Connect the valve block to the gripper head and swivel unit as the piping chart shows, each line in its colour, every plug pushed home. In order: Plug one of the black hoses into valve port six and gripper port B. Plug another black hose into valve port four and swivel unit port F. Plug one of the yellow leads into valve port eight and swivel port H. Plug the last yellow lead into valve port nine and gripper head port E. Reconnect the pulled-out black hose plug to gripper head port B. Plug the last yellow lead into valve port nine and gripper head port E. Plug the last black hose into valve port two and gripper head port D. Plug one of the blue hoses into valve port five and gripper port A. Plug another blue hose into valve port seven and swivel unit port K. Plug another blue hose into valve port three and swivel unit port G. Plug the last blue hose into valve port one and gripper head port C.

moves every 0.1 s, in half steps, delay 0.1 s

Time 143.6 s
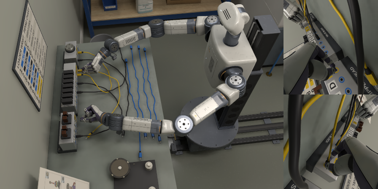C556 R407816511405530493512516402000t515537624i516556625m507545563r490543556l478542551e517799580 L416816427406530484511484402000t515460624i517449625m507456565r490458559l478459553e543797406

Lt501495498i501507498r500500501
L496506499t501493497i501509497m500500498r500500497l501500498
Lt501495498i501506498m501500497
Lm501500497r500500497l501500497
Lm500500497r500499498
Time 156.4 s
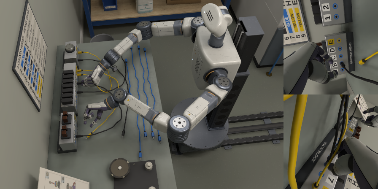C556 R409817487405531492512514402000t516538624i516557625m506545563r490543556l478541551e498802580 L428804414458554427589509456009t515470625i515435626m507456574r490460566l478461560e535772389

R481502505
R481500507
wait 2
R483500506
R487500505
R491498504
R495498503
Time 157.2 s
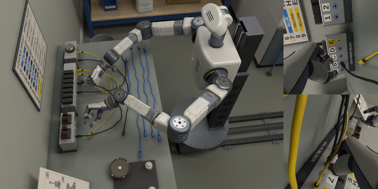C556 R409817487405531492513514402000t517538624i516557625m506545563r490543556l478541551e498802580 L428804414458554427589509456009t515470625i515435626m507456574r490460566l478461560e535772389

R499496502
R499496502
hold
hold
L502518500500502500500i500499500
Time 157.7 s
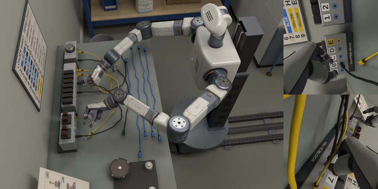C556 R409816487405531493512514402000t516538624i516557625m506545562r490543556l478541551e498802580 L428805414458554427589509456009t515470625i515435626m507456574r490460566l478461560e535772389

L504538499500506500500
L508562498500508500500
L508576498500510500500
L504582501500508500500
L500572500500506500500e498528500
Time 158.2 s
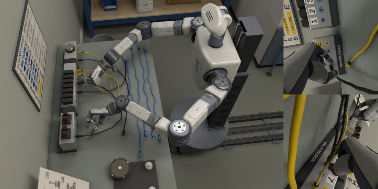C556 R409816487405531493512514402000t516538624i516557625m506545562r490543556l478541551e499802580 L429818414454555430586509450010t515470625i516434626m507456574r490460566l478461560e537778387

L496554499
L496536499
L498524500
L500516500
L500510500t501501500
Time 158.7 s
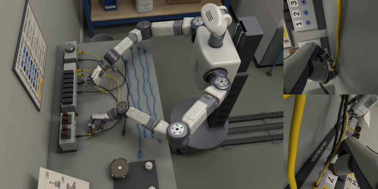C556 R409816487405531493512514402000t516538624i516557625m506545562r490543556l478541551e499802580 L428829414453554431586509449010t513470625i516434626m507456574r490460566l478461560e536784387

Lt503501500
Lt504501500
Lt505501500
Lt504496501i500506500
hold
Lt503495500i500507499
Lt504493500i501507500
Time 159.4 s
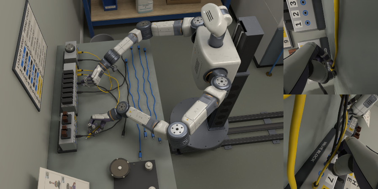C556 R409816487405531493512514402000t516538624i516557625m506545562r490543556l478541551e499802580 L428829414453554430586509449007t512469625i515438626m507456574r490460566l478461560e536784388

Lt504493500i501507500
Lt503493499i501508499
Lt503495498i501507497
Lt503492497i502510496m500500498r500500498l501500498
Lt503491497i502511496m500500497r500500497
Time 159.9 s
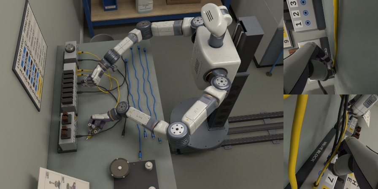C556 R409816487405531493512514402000t516538624i516557625m506545562r490543556l478541551e499802580 L428829414453554431585509449000t513464625i516443627m507456574r490460566l478461560e536784388

Lt503489497i502513496m500500497r500500497l501500497
Li503514495m500500497r500500497
Lm500500497r500500497l501500497
hold
L502508500500500498500t502489497i502514495m500500497r500500497l500500498
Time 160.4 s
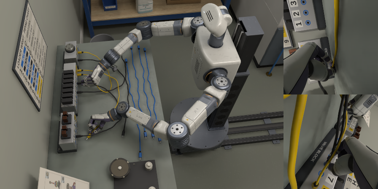C556 R409816487405531493512514402000t516538624i516557625m506545562r490543556l478541551e499802580 L428829414452554431585510449000t514463624i517443626m507456569r490460562l479461556e536784388

L502504501m500500497l500500498
L502500501
L503492503500502498500m500500497r500499498l500499498
L502486508499506496500
L504482518497514495500t501492497i501510496m500499498
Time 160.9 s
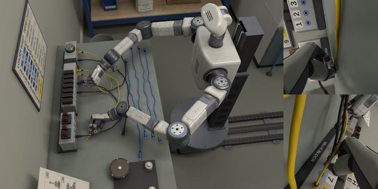C556 R409816487405531493512514402000t516538624i516557625m506545562r490543556l478541551e499802580 L428829414452554431585509449000t513463625i517444626m507456565r490460558l479460553e537784387

L506482525494522491500t501495498i500507498r499498499l500499499
L509482531492528492500t501494498i500506498m500500501r499499500l500499500
L509478531494532493500m500501502r500499501l500500501
L509474529497536495500m500501503r500500502
L506468523500538498500t501493498i501507498l501500501e523468484
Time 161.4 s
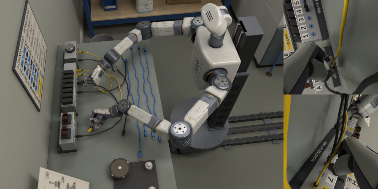C556 R409816487405531493512514402000t516538624i516557625m506545562r490543556l478541551e499802580 L430824421443554438574501432000t513464624i516444626m507456565r490458557l478459552e539779385

L505468519500538498500t501491498i501508498e523462486
L505466519502536500500i502509497m500499499r500500499e519460491
L504466516502538500500t502489497i502511496m500499498r500499498l500500499
L502466510500538498500t502488496i502512495m500500497
L500474508500532498500t502489496i501510496m500500498r500499498l500499498
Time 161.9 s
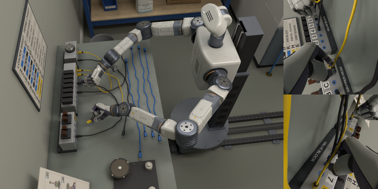C556 R409816487405531493512514402000t516538624i516557625m506545562r490543556l478541551e499802580 L430816427426555461547500412000t513464625i517445626m507455565r490458558l479459553e544769382

L497476503500520500500t502488496i502511496e500424525
L497484497502510501500t502490497i502510497m500499499
Lt501493498i501507498
L500500500500500500500t501494498i500506498m500500501r500501501l500501501
Lm500501503r500501502l500501502
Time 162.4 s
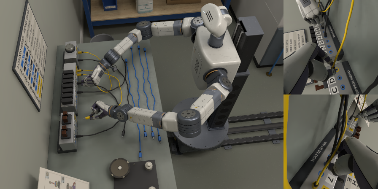C556 R409816487405531493512514402000t516538624i516557625m506545562r490543556l478541551e499802580 L430810428420554474532501405000t513464624i517444626m507455563r490457556l478458551e545754387

hold
Rt500510497 Lr500500502l501501502
R500498502t500506498i501493497m500500502r500499502l500499501
Rt499498500i500500499m500499507r501497504l501499503
R502494501t499492500i499505500m500500507r500497510l501498507
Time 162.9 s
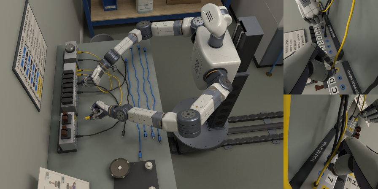C556 R410816488405530493512514402000t516538624i516558625m506545564r490542557l478541552e499802581 L430811428420554473532500405000t513464624i516444626m507456566r490458559l479460554e545755386

R504486501t499491500i499506500m500499508l501499504
R506476501i499505500r500500505
R513466501t500498500m500499504l500500502
R525456502i499500500m500500502
R537452499500500498500i500499500
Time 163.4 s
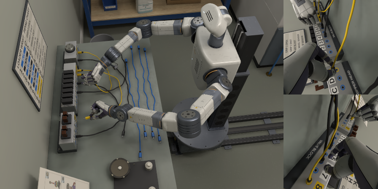C556 R411810488405530493512514402009t515530624i515565625m506543574r490540566l479539558e498801582 L430811428420554473532500405000t513464624i516444626m507456566r490458559l479460554e545755386

R538460489498502490500l500500501
R537472475496502482500
R529490458494502475500
R522502447493502469500
R519508442492502465500
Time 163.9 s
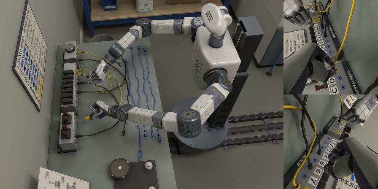C556 R421804482410543493512509401009t515530624i515564625m506543574r490540566l478539559e497797581 L430810428420554473532500405000t513464624i516444626m507456566r490458559l479460554e545755386

R518508446492504467500
R515508457494502473500
R510504471495502481500
R505502485
hold
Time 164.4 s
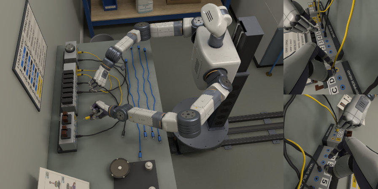C556 R425806471423563492511500401009t515530624i515564625m506543574r490540566l478539559e495794568 L430811428420554473532500405000t513464624i516444626m507456566r490458559l479460554e545755386

hold
hold
L498500499495502497500e497498503
L496500499490504494500e495502503
L494500501484510492500
L492502500479514489500
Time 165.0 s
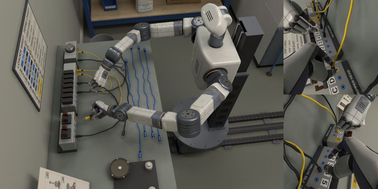C556 R425806471422563492511500401009t515530624i515564625m506543574r490540566l478539559e495794568 L429810428421555472531497405000t513464624i516444626m507456566r490458559l479460554e544755387

L487500497479520489500
L485500497485524489500t500494499i501507498m500500501
L485500495498526490500t500493498
L484500493511528493500t500492498i501509497
L486500493519524495500t501491497i502510496m500500498r500500499l500499499
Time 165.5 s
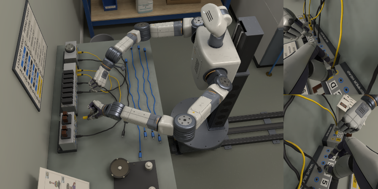C556 R425806471422563492511500401009t515530624i515564625m506543574r490540566l478539559e495794568 L426811428422559479512482402000t512464624i516444626m507456567r490458559l479460554e540766386

L490500492524520496500t501494499i501507498m500500499
L493498496522514499500t501494498
L495500497516508500500l500500501
L496500499508504500500m500500501r500500501
hold
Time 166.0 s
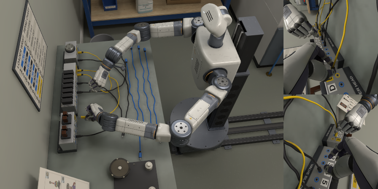C556 R425806471422563492511500401009t515530624i515564625m506543574r490540566l478539559e495794568 L424811427422563503496499400000t512464624i516444626m507456566r490458558l478459553e538778387

L500500500
hold
hold
hold
L499508502498492500500e505492497
L495514505499484502500e509490494
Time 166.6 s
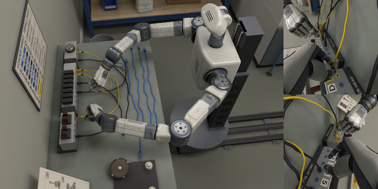C556 R425806471422563492511500401009t515530624i515564625m506543574r490540566l478539559e495794568 L424811427422563504496501400000t512464624i516444626m507456567r490458559l478459554e537778387

L494520508499478506500e507486494
L492524508499476506500e507488496
L491518506499482506500
L490506502499490504500
L493504497
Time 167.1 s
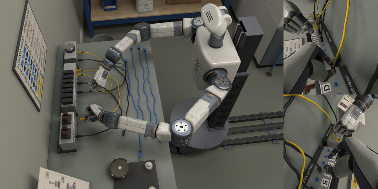C556 R425806471422563492511500401009t515530624i515564625m506543574r490540566l478539559e495794568 L422815428420559490512500401000t512464624i516445626m507456567r490458559l478459554e539776386

L493500497500498500500
L493502496
L495500495
L497500495500500502500
L497500497499500506500
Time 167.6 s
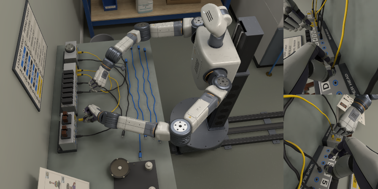C556 R425806471422563492511500401009t515530624i515564625m506543574r490540566l478539559e495794568 L420816427420559488515500401000t512464624i516445626m507456567r490458559l478459554e538776387

L498504499498502517500
L499506502496504526500
L500506502497504530500
L500504502497502531500
L500506502496502528500t501493498
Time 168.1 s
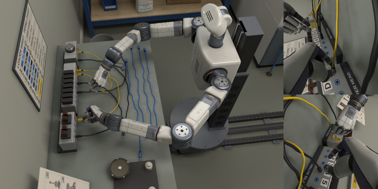C556 R425806471422563491511500401009t515530624i515564625m506543574r490540566l478539559e495794568 L420816427412545489513500401000t512464624i516445626m507456567r490458559l478459554e541782384

L500504500497502521500
L498502500499502513500
hold
hold
Lt502492498i502508497r500500499l500500499
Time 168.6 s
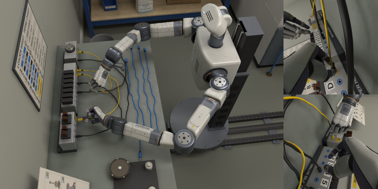C556 R425806471422563492511500401009t515530624i515564625m506543574r490540566l478539559e495794568 L419816427406531489511500401000t512464624i516445626m507456567r490458559l478459554e543791383

Lt502491498i502510497m500500499
Lt502489497i502511496m500500498r499499498l500500498
L498502499t501490497i501510496m500500497r499499498l500499498
L496504499t501489497i501511496r500499498
L493504497i501512496m500499498
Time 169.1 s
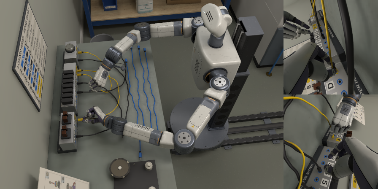C556 R425806471422563492511500401009t515530624i515564625m506543574r490540566l478539559e495794568 L419816427405531489511500401000t513464624i517445626m507456565r490457558l478459552e543792383

L489502498t501488496i502512495r500500499
L487502499
L485502499
L485502497
L483502498
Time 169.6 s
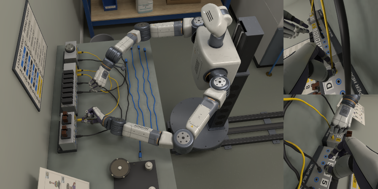C556 R425806471422562492511500401009t515530624i515564625m506543574r490540566l478539559e495794568 L418817427406531489511500401000t513464624i517445625m507455563r490457556l478458551e542793384

L479504497
L477504497e484500512
L476504495t503487496
L474504496
hold
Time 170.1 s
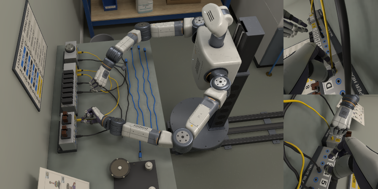C556 R426806471422562491511500401009t515530624i515564625m506543574r490540566l478539559e495794568 L417817427405531489511500401000t514464624i517445625m507455563r490457556l478458551e541793385

L485504497
L487504497
L491504498
L496502499
L500502500
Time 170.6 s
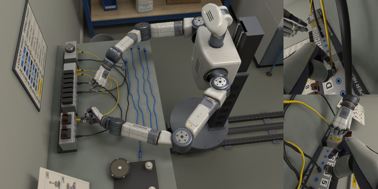C556 R425806471422562492511500401009t515530624i515564625m506543574r490540566l478539559e495794568 L416817427405531489511500401000t514464624i517445625m507455563r490457556l478458551e541793385

hold
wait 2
L500502500t501493498i501506498
L502500500t500501500i500501500
L504496499t500502500i500498500
L504488499t500504500i499496500
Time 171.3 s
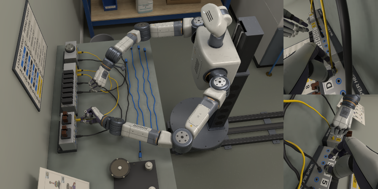C556 R425806471422563492511500401009t515530624i515564625m506543574r490540566l478539559e495794568 L417816427405531489511500401000t513465624i516444626m507455563r490457556l478458551e541792384

L506476501t501506500i499493499m500500502r500501502l500501501
L511466502t501504500i499493500m500502506r500502504l501502505
L523456503m500501504r500501503l500501503
L536450504t501500500i500498500m499501506r500501506l501502503
Re500500498 L536456504m499500505l501502503e526448481
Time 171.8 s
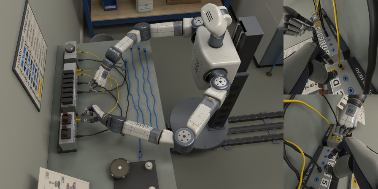C556 R425806471422563492511500401009t515530624i515564625m506543574r490540566l478539559e495794568 L419810427405531489511500401009t514470624i515436625m507456567r490459560l478460555e544787382

L528468504m500500505r500501505e522460487
L513484503r500500502
Lm500500502r500500502l500500501
hold
Ll500499501
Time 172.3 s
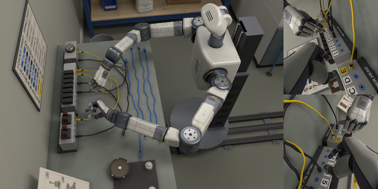C556 R425806471422563492511500401009t515530624i515564625m506543574r490540566l478539559e495794568 L425803428405531489511500401009t515470624i516436625m507456573r490460565l479462558e548779379

L501500498
R501498504502504500500 L505498495503498495500l500499501
R499496506504510499500 L510498489505496488500
R502494510506518501500 L519492483512494481500
R503494514511524502500 L525492478516494474500
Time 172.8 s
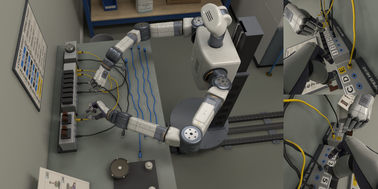C556 R425806472422563496506502400009t515530624i515564625m506543574r490540566l478539559e495794568 L427803426407536488513502401009t515470624i516436625m506457574r490460566l478461559e549777379

R504494518513530501500 L528490473519494469500
R502492518513532501500 L529490468519492467500
R501490520513534501500 L531490466521492466500
R501490522513534501500e498472476 L535490465523490466500e521476493
R503490522513536501500e500470473 L536490463523490468500e523478493
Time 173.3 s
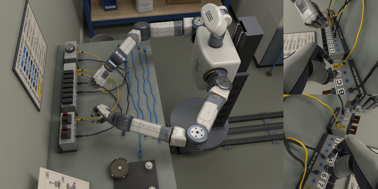C556 R425804478424561524479512403009t515530624i515564625m506543574r490540566l478539559e495790564 L435801419422562492522515404009t515470624i516436625m506457574r490460566l478461559e553771377

R502488524512536499500 L538490460522488470500
R502488526510538498500 L540492460524486472500
R501490529510538498500 L543492457525482474500
R501492531508538500500 L547496456521478476500
R502494533506536501500 L549496454518474481500
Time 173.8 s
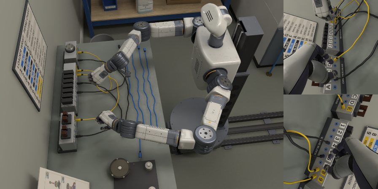C556 R426801486438558552449521416009t515530624i515564625m506543574r490540566l478539559e495783557 L446800409441581498539527412009t515470624i516436625m506457574r490460566l478461559e561768374

R502500534504534501500 L549500455514468489500
R502504534502532501500 L550502459509464494500
R501506531501526504500 L547506462503462497500
R501504531499522506500 L544506467500460498500
R503504528499518506500 L541506472496462499500e551518490
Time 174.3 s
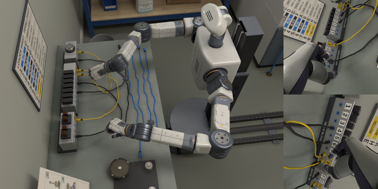C556 R427801495453556569428521434009t515530624i515564625m506543574r490540566l478539559e495782553 L459801397449585489566530431009t515470624i516436625m506457574r490460566l478461559e577768369

R502504526497516507500 L537504475492462502500e541524492
R504504524497514507500 L533504474488462503500e532520495
R501504522496512507500 L529502477486462501500e521516495
R502506524496510507500 L528504479484462502500e514512497
R501506522496508507500 L526506479482462500500e504504499
